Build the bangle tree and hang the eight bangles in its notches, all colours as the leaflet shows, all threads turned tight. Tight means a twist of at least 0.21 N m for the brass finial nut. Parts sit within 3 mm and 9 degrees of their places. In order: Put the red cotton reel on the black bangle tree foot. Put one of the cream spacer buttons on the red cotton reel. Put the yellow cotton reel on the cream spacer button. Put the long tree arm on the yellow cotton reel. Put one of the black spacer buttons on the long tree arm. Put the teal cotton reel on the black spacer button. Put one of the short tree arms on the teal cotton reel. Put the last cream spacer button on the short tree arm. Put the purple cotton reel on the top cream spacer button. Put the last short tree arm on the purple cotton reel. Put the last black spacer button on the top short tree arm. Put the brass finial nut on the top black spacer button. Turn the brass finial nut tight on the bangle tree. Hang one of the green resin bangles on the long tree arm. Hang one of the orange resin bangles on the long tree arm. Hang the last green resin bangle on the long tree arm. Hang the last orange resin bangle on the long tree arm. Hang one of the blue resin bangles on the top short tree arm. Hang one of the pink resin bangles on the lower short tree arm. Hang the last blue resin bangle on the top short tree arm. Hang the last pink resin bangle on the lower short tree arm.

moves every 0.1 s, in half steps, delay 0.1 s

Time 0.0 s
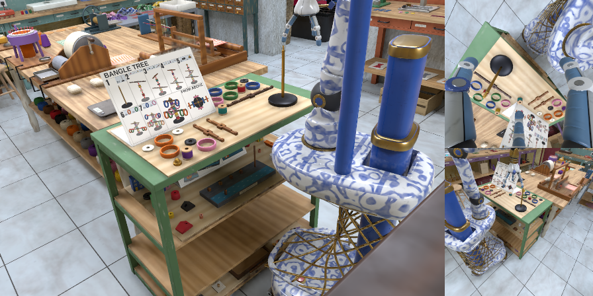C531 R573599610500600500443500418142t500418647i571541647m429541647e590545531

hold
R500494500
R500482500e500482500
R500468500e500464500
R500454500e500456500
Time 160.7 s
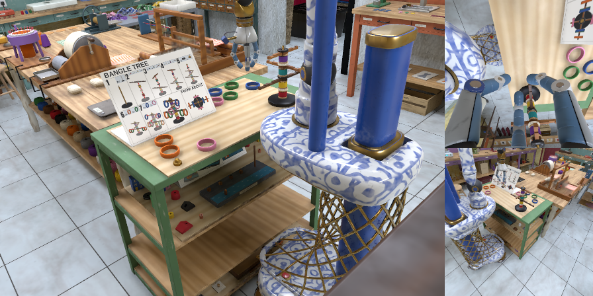C531 R513616589501600501492499600032t500475646i521512646m480512646e564522535

R432532422497484501500
R432534422497484501500
R432534422497484503500
R434534422499484504500
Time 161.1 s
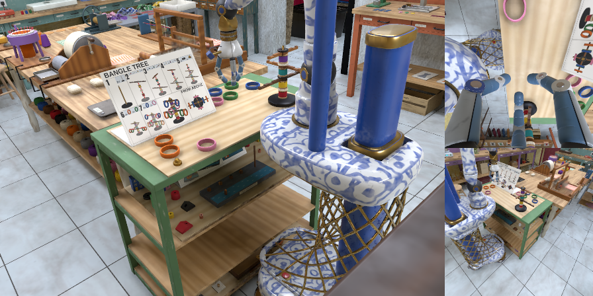C531 R498623572502600501480499598034t500475647i522513646m479512646e561523539

R434534422499484502500e457512557
R434536422497486501500
R431538424497486503500
R432540422499484502500
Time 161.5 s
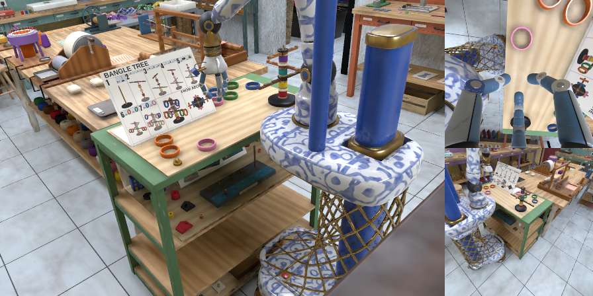C531 R484631555501600501469500595034t500475647i522513646m479512646e551525551

R434540422499484502500
R435542425497484501500
R435546425497484501500
R436548427499484502500e415550501
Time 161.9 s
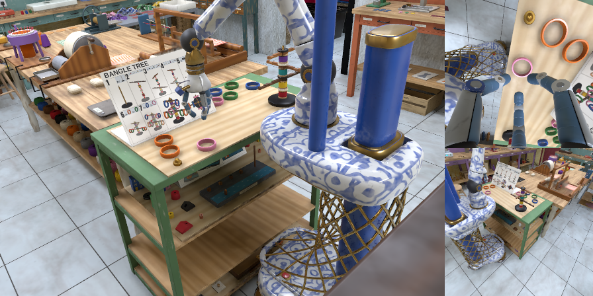C531 R469640539501600500458500591034t500475647i522513646m479512646e534533557

R437552430499484504500e418554493
R440558433499484504500e419556485
R446562441499486502500e425556479
R465558461501490503500e445546481
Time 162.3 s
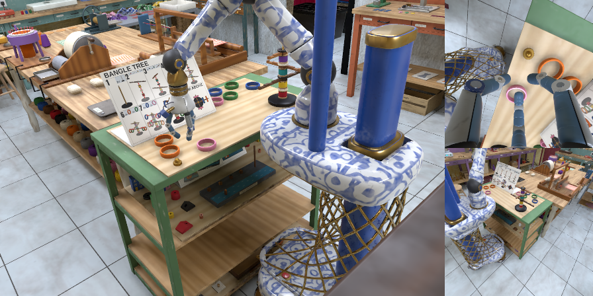C531 R456651523501600500447501585034t500475647i522513646m479512646e515544556

R481550481501494503500
R492528497499496502500
hold
hold
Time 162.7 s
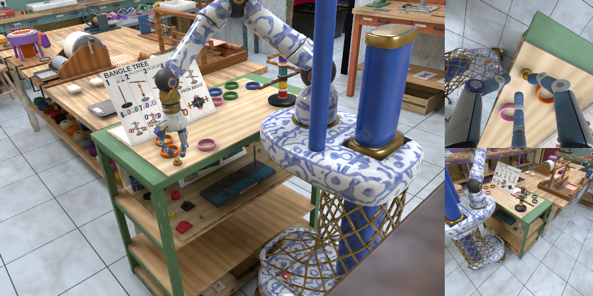C531 R450661517501600500442500582034t500475647i522513646m479512646e506552553

hold
R491498508499516502500
R483498513499528502500
R485518512500524500500
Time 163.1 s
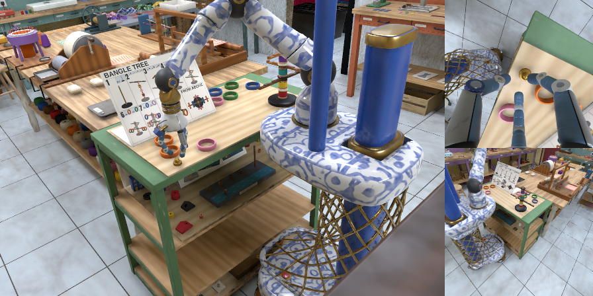C531 R450661518500600500446500584034t500475647i522513646m479512646e506552553

R489542507500516500500
R494544504501510503500
R499530502
R503516499500500500500
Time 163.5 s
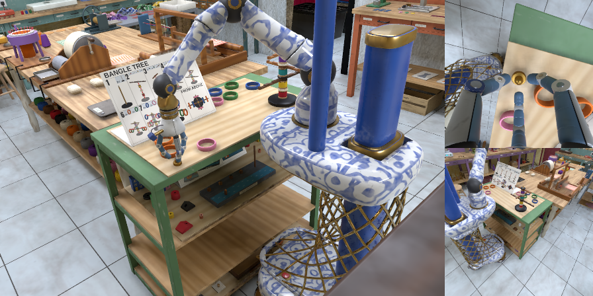C531 R447667520500600500458500591034t500475647i522513646m479512646e503555552

hold
hold
hold
Rt500503500i498499500m502499500
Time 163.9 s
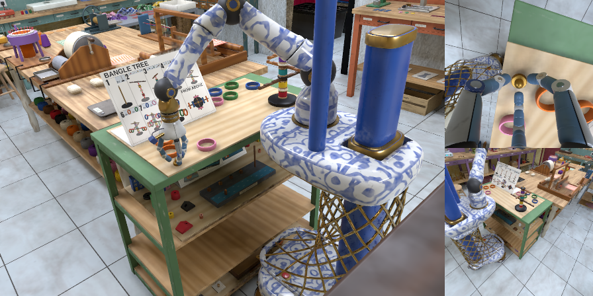C531 R447670520500600500458500591034t500475647i522513646m479512646e502556552

Rt500505500i496498500m504498500
Rt500505500
Rt500505500i496497500m504498500
Rt500505500i496497500m504497500
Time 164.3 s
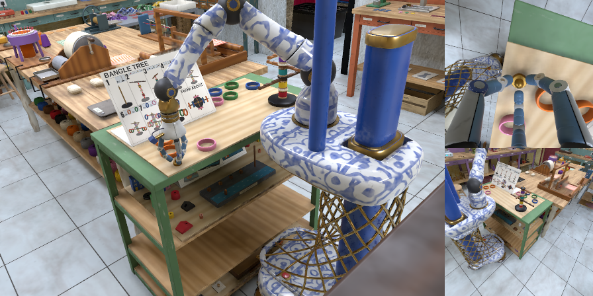C531 R447670520500600500458500591025t500480647i518511647m482511647e502556552

Rt500505500i496497500m504497500
Rt500505500i496498500m504497500
Rt500505500i495498500m505498500
Rt500505500i495498500m505498500
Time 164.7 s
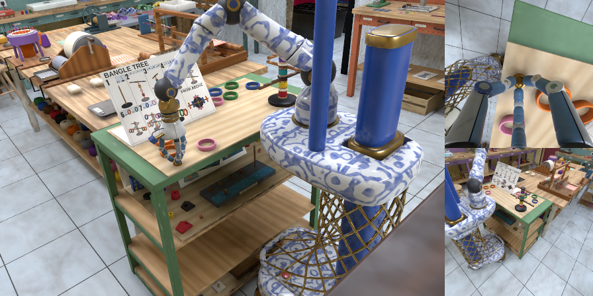C531 R447670520500600500458500591014t500486647i514508647m486508647e502556552

Rt500501500i495497500m501500500
Rt500503498i498498498m503498498
Rt500507496i493496495m509495495
hold
Ri494497497m508495496
hold
Rt500505498
hold
Rt500504498i496498498m506496497
Rt500501499i499499499m502499499
Rt500499500i501500500m499500500
Rt500499500i501501500m499501500
Rt500498500i501501500m498501500
Rt500498500i502501500m498501500
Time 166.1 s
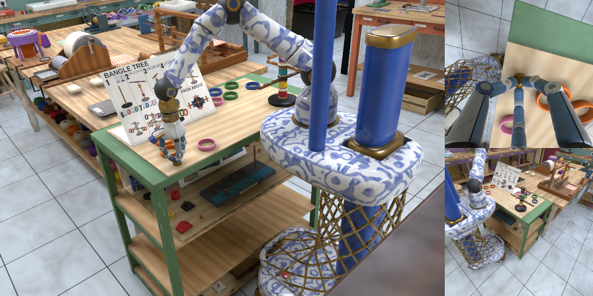C531 R447669520500600500458500591012t500487647i512507646m487508647e503556552

Rt500493500i505503500m495503500
Rt500489500i509505500m492505500
Rm493504500
Ri505503501
hold
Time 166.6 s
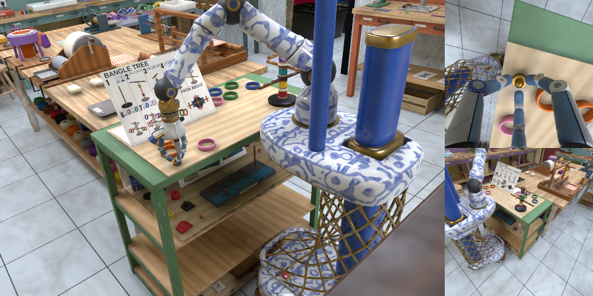C531 R447670520500600500458500591030t500477647i519511646m480512647e502556552

hold
hold
R500500500
R500502500
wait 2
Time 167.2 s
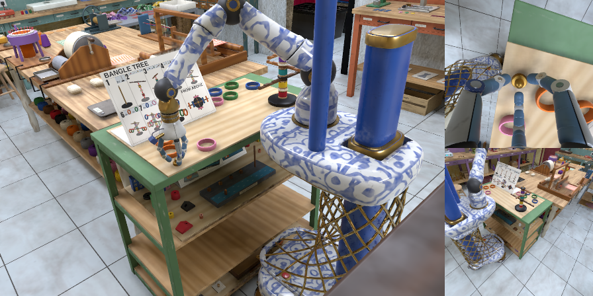C531 R447670520500600500458500591034t500475647i522512647m478513647e502557552

hold
Rt500505500i495497500m505497500
hold
Rt500505500i495497500m505497500
Rt500505500i495497500m505497500
Rt500505500i495497500m505497500
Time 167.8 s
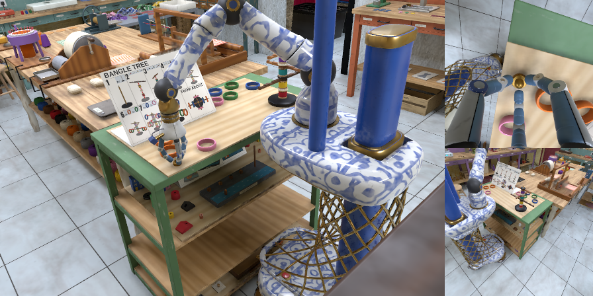C531 R447670520500600500458500591024t500480647i517510647m483510647e502557552

Rt500505500i495497500m505497500
Rt500505500i495497500m505497500
Rt500505500i499499499m501499499
Rt500501499i497499498m503498498
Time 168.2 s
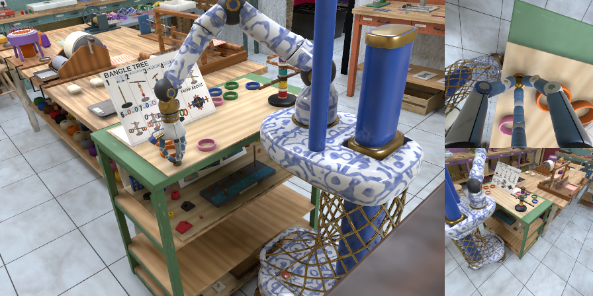C531 R447670520500600500458500591013t500486647i513507648m487508648e502557552

Rt500504497i491496495m509495495
Rt500505497i491495496
hold
R500500500i493497497
hold
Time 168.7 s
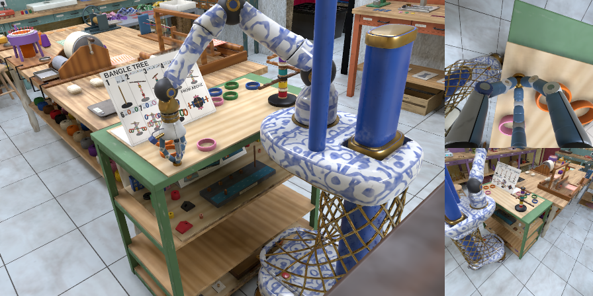C531 R447670520499600500458500591012t500486646i512506647m487507647e502556552

hold
Rt500502499i496498498m504498498
Rt500499500i500499500m501500500
Ri501500500m499500500
Rt500498500i501501500m499501500
Rt500498500i502501500m498501500
Rt500497500i502502500m497502500
Rt500492500i509505500m492505500
Rt500491500i509506500
Ri506504500
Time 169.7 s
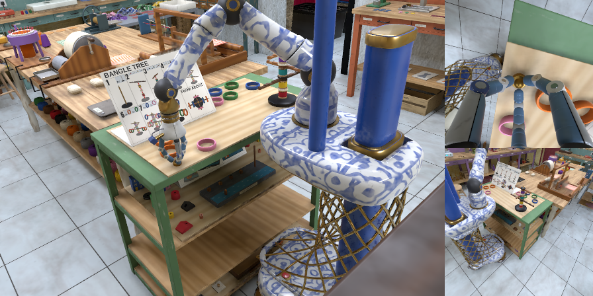C531 R447670520500600500458500591024t500480646i517509647m482510647e502557552

hold
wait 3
R500502500
hold
hold
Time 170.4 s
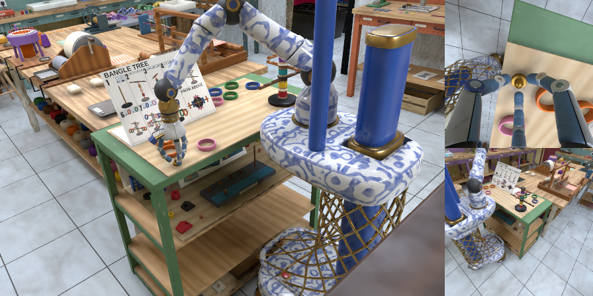C531 R447670520500600500458500591033t500475646i521512647m478512647e502557552

hold
Rt500504501i495497500m505497500
hold
Rt500505500i495497500m505497500
Rt500506500i495497500m506497500
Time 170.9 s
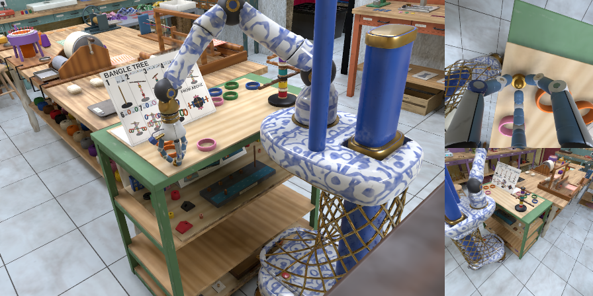C531 R447670520500600500458500591025t500479647i518510647m482510647e502557552

Rt500506500i495497500m505497500
Rt500506500i495497500m506497500
Rt500506499i495497499m506497499
Rt500503499i496498498m504498498
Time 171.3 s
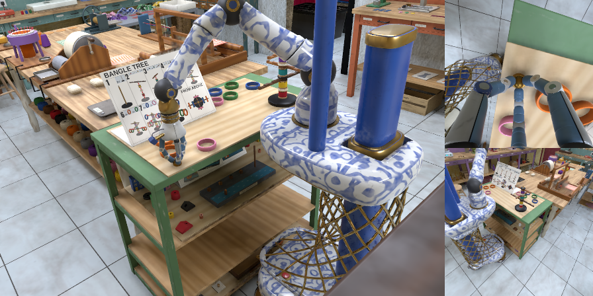C531 R447670520500600500458500591015t500485647i514508648m486508648e502557552

Rt500506497i491495495m509495495
Rt500510494i486492491m514492491
Rt500512494i484491491m516491490
hold
hold
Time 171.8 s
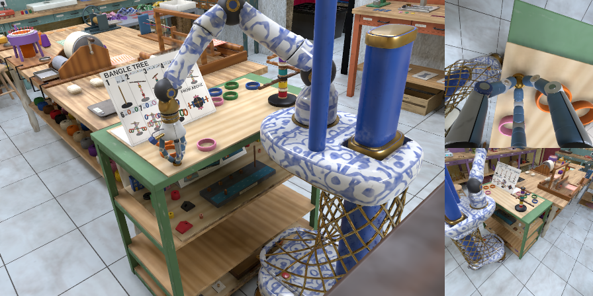C531 R447670520499600500458500591014t500487646i514508648m486507648e502557551

R504474506500494500500
R513446513500488500500
R531430532500478500500
R550430553500468500500e567448546
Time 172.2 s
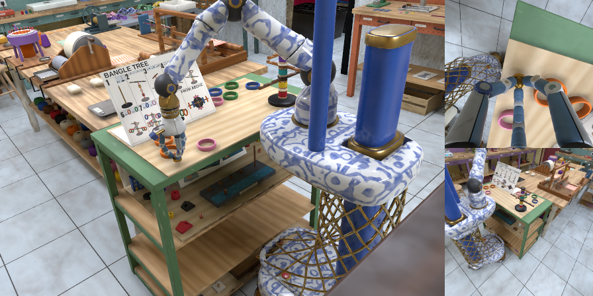C531 R448665521499600500454499589014t500487646i513508648m486508648e505553553

R560434567500462500500
R565438571500460500500
R567442571501462498500
R568446572501462498500
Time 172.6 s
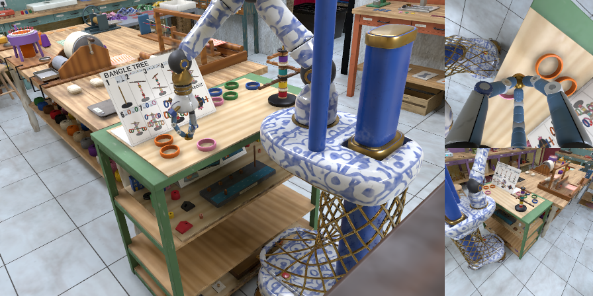C531 R460650534498600500432499574014t500487646i513508648m486508648e522541562

R568448574501462498500
R568450574501462498500e592466510
R569452576501462498500e592468502
R571452577501462498500e589470486
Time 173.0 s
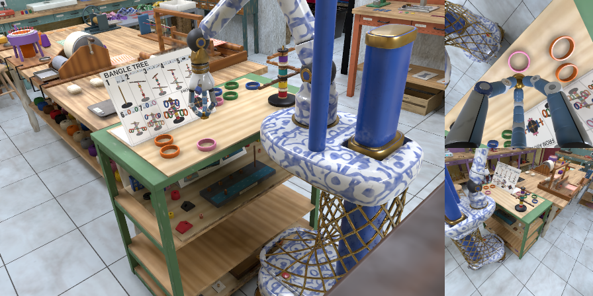C531 R475639549498600500415498552014t500487646i513508648m486508648e542532565

R571452577501460498500e586472470
R569454576503460499500e577476459
R566456573503464499500e569484466
R567458571501464498500e573498504
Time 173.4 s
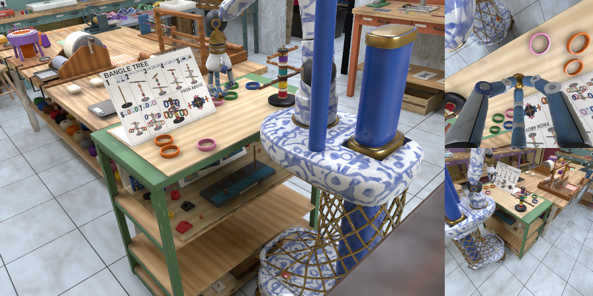C531 R490629565498600500403498525014t500487646i513508648m486508648e561526558

R568458572501464498500e584512539
R572456575501464498500e593524551
R572456575503462499500e591532548
R571456577503462499500e587536542
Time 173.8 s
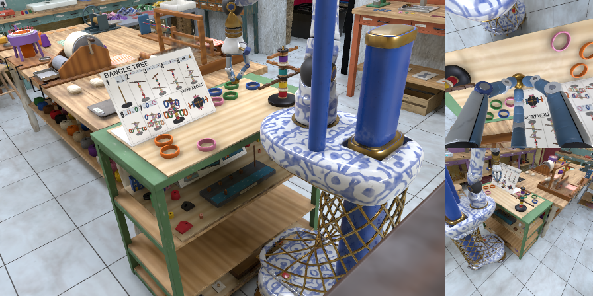C531 R505620581499600500400499499014t500487646i513508648m486507648e579528564

R570456579501462498500e578536537
R572458580501462498500e572538531
R573460578503462499500m509495495
R573462578503462499500t500495503i504502503m496503503
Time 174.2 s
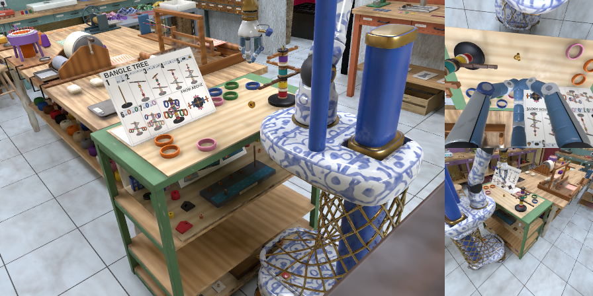C531 R520611597499600499405498470000t500493644i506504644m494503643e598536572

R572462580503462499500t500499503i500500503m499501503
R572462580503462499500t500501502m500500502
R573464578503462497500t500504501i497498501m503499501
R574464580503462497500t500505500i496498500m504498500
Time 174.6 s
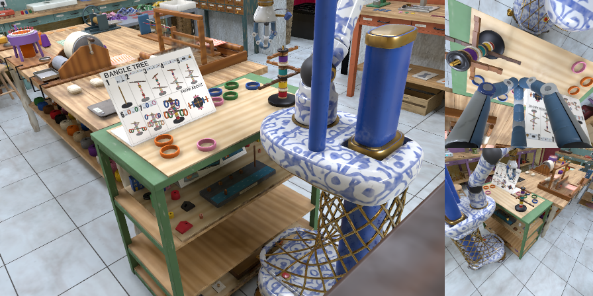C531 R536603614498600500417498445002t500491647i507504647m492504646e610545577

R557474562501470498500t500502499i497498498m502499499
R528490531501486498500t500506497i493496496m506497497
Rm506496497
Ri493496497
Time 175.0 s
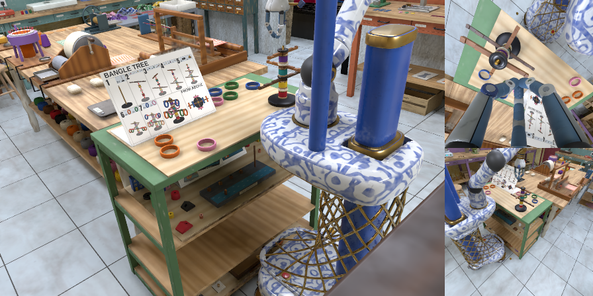C531 R547598626499600499430499429000t500493647i506504647m493504647e614551580

R500500500500500500500
hold
hold
hold
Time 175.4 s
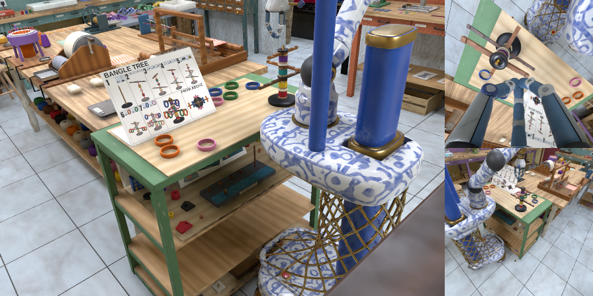C531 R547598626499600500430499429000t500493647i506504648m493504647e614551580

hold
hold
hold
hold
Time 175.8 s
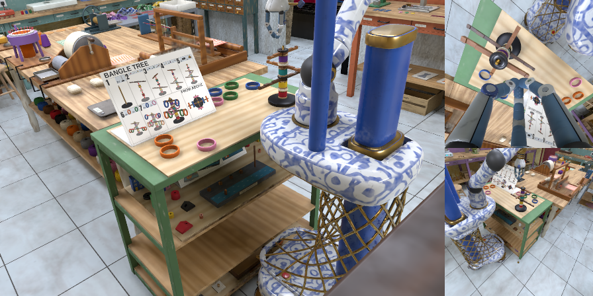C531 R547598626499600500430499429000t500493647i506504648m493504647e614551580

Rt500505498
hold
Ri494497496 E499500
E485505
E458515
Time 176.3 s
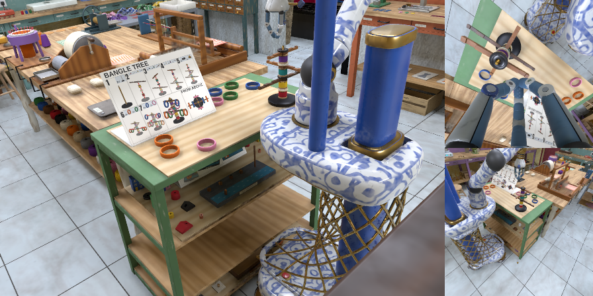C531 R547598626499600500430499429000t500493648i506504648m493504647e614551580

Rt500504497 E423527
E392538
E371545
Rm505497497 E365547
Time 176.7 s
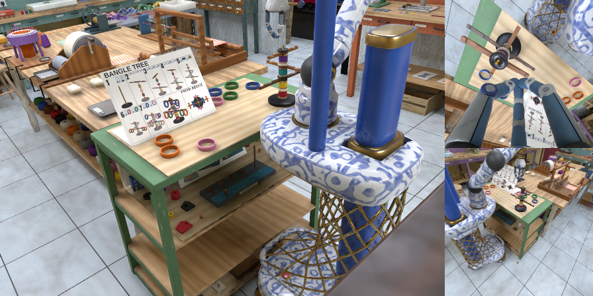C531 R547598626499600500430499429000t500493647i506504647m493504647e614551580

E376543
E401535
E436522
hold
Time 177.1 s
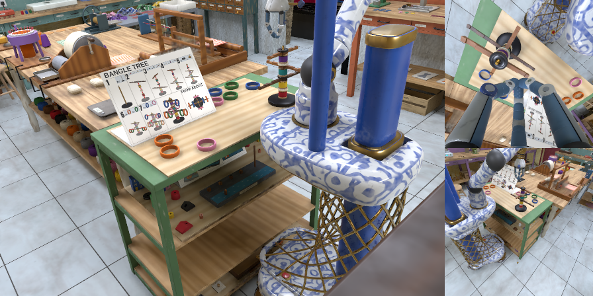C531 R547598626499600500430499429000t500492647i506504647m493504647e614551580

Ri495497497
hold
hold
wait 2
R508482502500514500500t500504498
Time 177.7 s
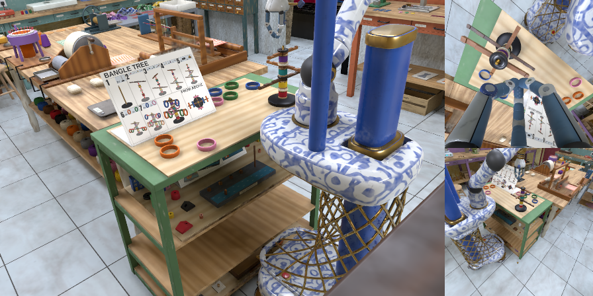C531 R547598626499600500430499429000t500492647i506504647m493504647e614551580

R518468502500528500500t500497500i501501499m498501499
R530468502498536501500t500481501i517510501m483509501
R541476504497538499500t500472500i526515500m471516500
R548484506499538498500t500472499i529517500m472516500
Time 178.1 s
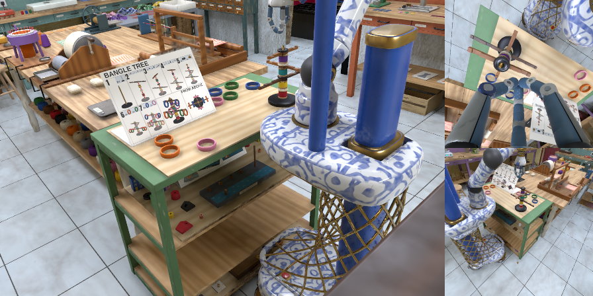C531 R551593626499600500419499442008t500487647i510506647m490505647e614548576

R549490505499538498500t500480499i519511499m482511499
R548492504500538500500t500490499m492505499
R549494505500538500500t500496500
R549496505499538498500t500499500i501500500m500501500
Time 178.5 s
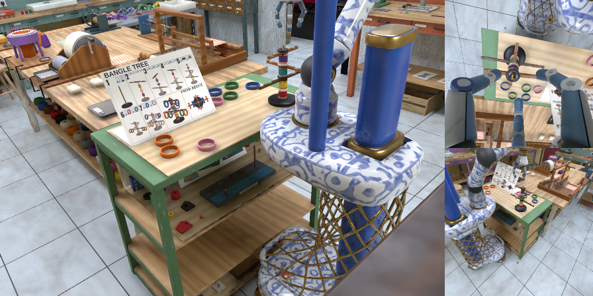C531 R561590627499600500405499468069t500457647i537521647m463521647e616545569

R548500506499538498500t500501500
R548500506499536498500t500501500
R549502505499538498500
R549504505500538500500
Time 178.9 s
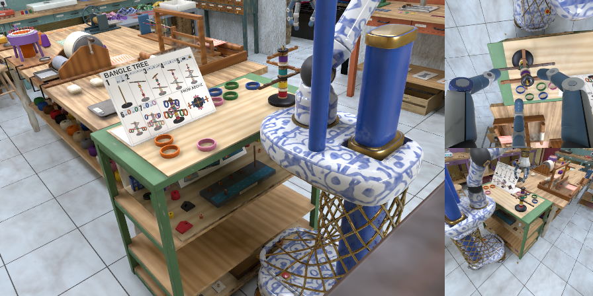C531 R572590628499600499400499496070t500457647i538522647m463522647e618544563

R549504505500538500500
R549504505499538498500e508500483
R549504505499536498500
R548506506500536500500
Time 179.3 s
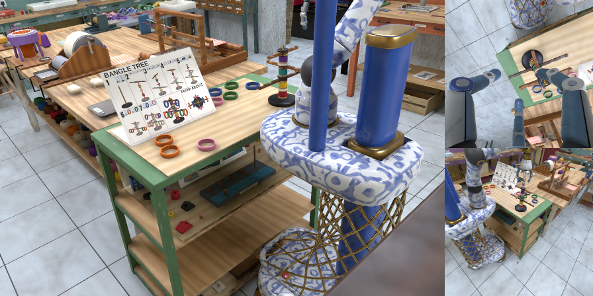C531 R583590629499600499403499525070t500457647i538522647m463522647e620543558

R548508504500538500500
R548508504499538498500
R548508506499538498500
R548510506500538500500
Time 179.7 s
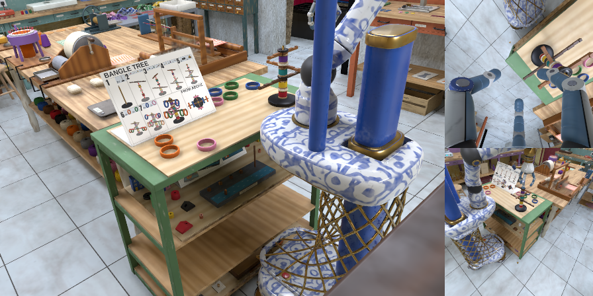C531 R593592630499600499414499550070t500457647i538522647m463522647e621543555

R547512505500538500500
R548512504499538498500
R548512506501538497500
R548512506502536499500
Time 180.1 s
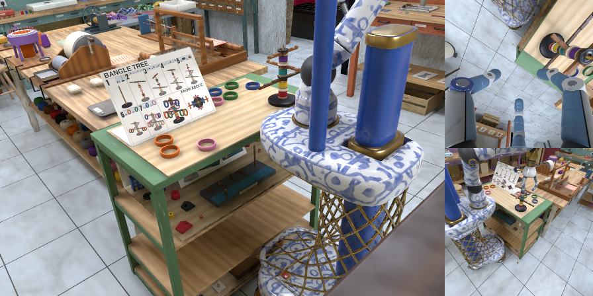C531 R604595631499600499432500573070t500457647i538522647m463522647e621542552

R547514505500536500500e508504497
R547516505499538498500e507506500
R547518505499538498500
R545518506500538500500
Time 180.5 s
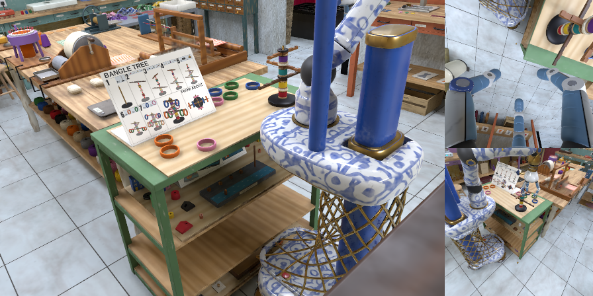C531 R614598632499600499455500589070t500457647i538522647m463522647e622543552

R544520504500538500500
R544522504500538500500
R542524505502536499500
R539528505501536497500
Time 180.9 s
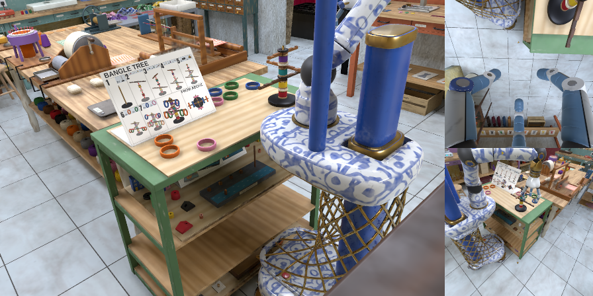C531 R624602633499600499482500598070t500457647i538522647m463522647e622543552

R534532504499538498500e509510506
R526534502500534500500
R517532503500530500500
R507520500500518500500
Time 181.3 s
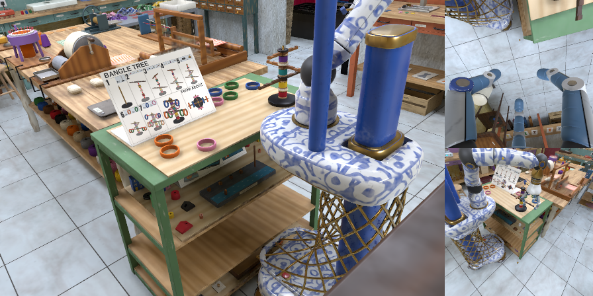C531 R631609634499600500509500600070t500457647i538522647m463522647e624545553

hold
hold
hold
R507522488502490499500
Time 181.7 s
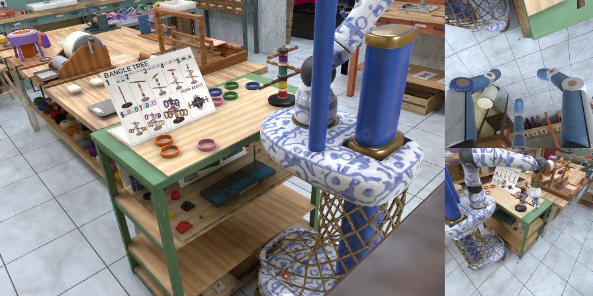C531 R632612634499600500517500599070t500457647i538522647m463522647e624545553

R514548474502478499500
R519568461502470499500e528518467
R519580456499466498500e534526465
R520588458499464498500
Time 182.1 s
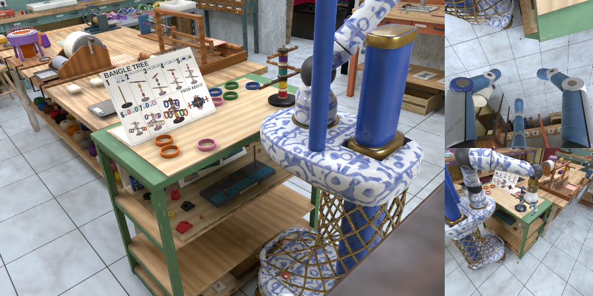C531 R635621629500600500503500600070t500457647i538522647m463522647e628547549

R518590462502464499500
R514592467502462499500
R511592473500462500500e535544488
R508596483500462500500e538552496
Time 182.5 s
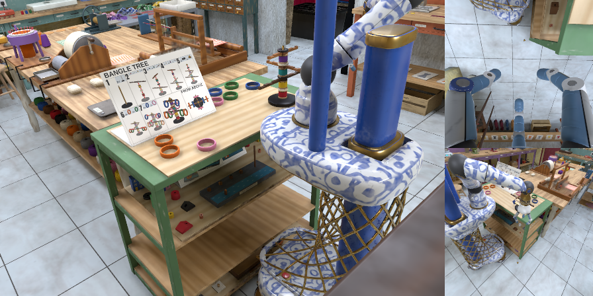C531 R639641621500600500476500597070t500457647i538522647m463522647e634554543

R505598487502464499500e536552503
R502598492501464497500e531552510
R498600497501464497500e528556517
R497602499502464499500e526560521
